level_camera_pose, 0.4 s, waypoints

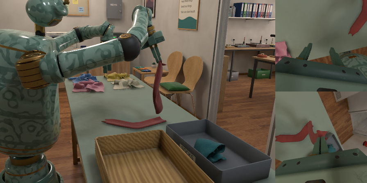R 100 169 1117, 39 92 -3, 92 -39 0, 2. L -157 258 1315, 0 100 1, -20 1 -98, 60. Base. Camera 469, 1 28 96, 100 -2 0
R525542529539592497592461500002 L461564579500600501480501402060 B500500500

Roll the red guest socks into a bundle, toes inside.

R525542529540592497592460500004
